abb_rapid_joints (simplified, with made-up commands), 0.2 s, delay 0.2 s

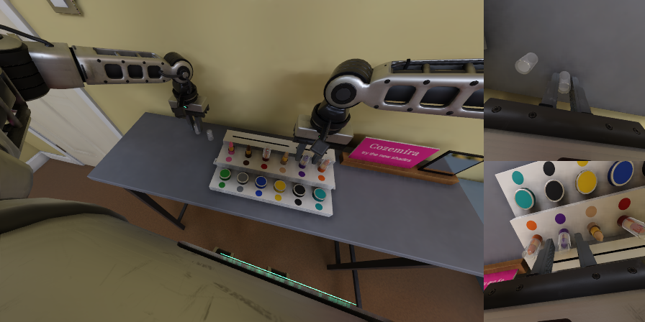R joints 98 25 -107 103 94 -75 72, 411 -66 87, 0 0 -100, -7 100 0, 34. L joints 88 55 -106 88 -90 72 -142, 478 317 27, 0 0 -100, -7 100 0, 18. Torso joints 422. Base. Head 18 55. Camera 108 22 444, 54 18 -82, 31 -95 0
T_ROB_R: MoveAbsJ [97.7,25.5,-106.6,103.4,93.7,-75.5,72.3], v10, fine, tool0;
T_ROB_R: g_MoveTo 34.4;
T_ROB_L: MoveAbsJ [88.4,54.5,-106.4,88.1,-90.4,72.0,-142.0], v10, fine, tool0;
T_ROB_L: g_MoveTo 18.5;
Set_torso [421.6];
Set_base [0.0,0.0,0.0];
Set_head [17.9,55.1];

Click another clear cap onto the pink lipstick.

T_ROB_R: MoveAbsJ [98.7,25.6,-106.8,103.8,94.4,-75.4,72.4], v30, fine, tool0;
T_ROB_R: g_MoveTo 34.6;
T_ROB_L: MoveAbsJ [89.0,54.8,-106.3,88.7,-90.2,72.7,-141.8], v30, fine, tool0;
T_ROB_L: g_MoveTo 12.5;
Set_base [0.0,0.1,0.0];
Set_head [17.8,54.9];
